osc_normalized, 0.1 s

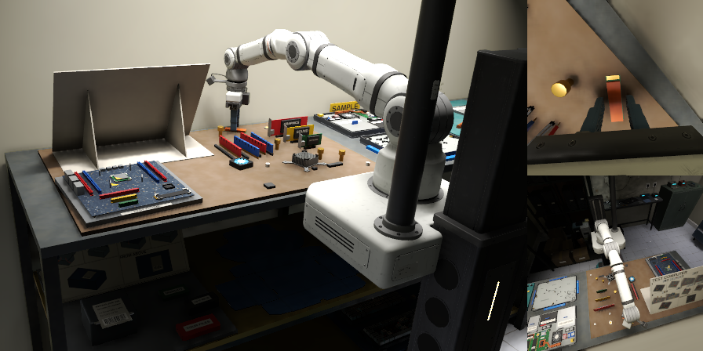R 816 32 881, 0 0 -100, 79 -61 0, 33. Base. Camera -696 832 1430, 78 -48 -39, -50 -86 6

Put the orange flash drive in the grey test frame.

[-0.002, 0.000, -0.009, -0.006, -0.004, 0.002, 0.40, 0.000, 0.000, 0.000]
